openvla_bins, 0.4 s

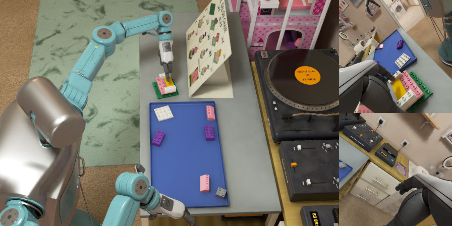R 5 317 1350, -2 63 78, 98 15 -10, 96, tips 15 -12 123, 21 106 124, 4 106 125. L -19 -181 1973, -2 67 75, -25 -73 64, 62, tips 15 6 124, 15 -98 125, 6 -44 75. Base. Camera 1500, 2 -63 -78

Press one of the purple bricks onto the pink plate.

128 128 128 128 128 128 255 128 128 128 128 128 128 128 128 128 155 160 101 130 133 133 102 128 118 120 128 134 121 128 128 128 128 128 128
